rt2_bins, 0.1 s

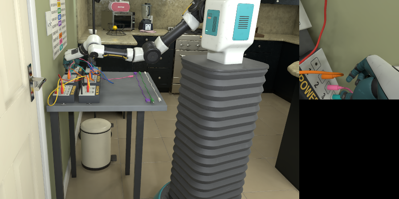R 606 -551 955, 3 -58 -81, 99 -11 11, 10, tips 15 29 124, 15 65 125, 6 44 74, -10 40 66, -22 39 59. Base. Camera 879 1001 1338, -43 -84 -34, -90 44 6

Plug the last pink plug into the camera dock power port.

0 128 131 141 128 128 128 227 128 128 128 128 128 128 128 128 128 128 128 128 128 128 128 128 128 128
